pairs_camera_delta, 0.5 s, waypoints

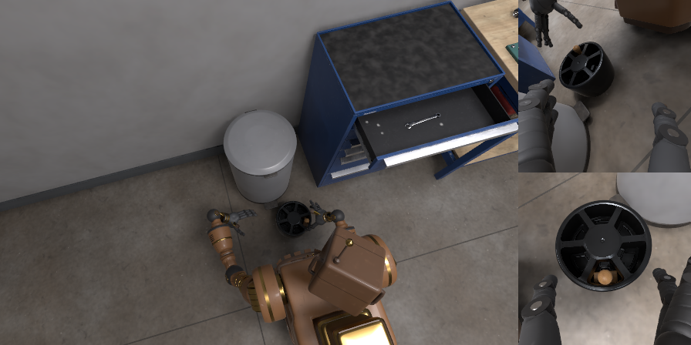R 311 283 1768, -52 17 84, 25 -90 34, 126, tips 0 -76 145, 23 103 129, 0 74 146, -23 103 129. L -67 306 1712, 80 28 54, -43 89 17, 126, tips 0 76 145, 23 -74 147, 0 -74 147, -23 -74 147. Camera 1975, -3 -36 -93

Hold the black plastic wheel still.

R: thumb thumb_x=+0 thumb_y=-1 thumb_z=-1 index index_x=+0 index_y=+0 index_z=+0 middle middle_x=+0 middle_y=+0 middle_z=+0 ring ring_x=+0 ring_y=+0 ring_z=+0 | L: position x=+174 y=+10 z=+18 rotation rx=-32.2 ry=+6.4 rz=-13.4
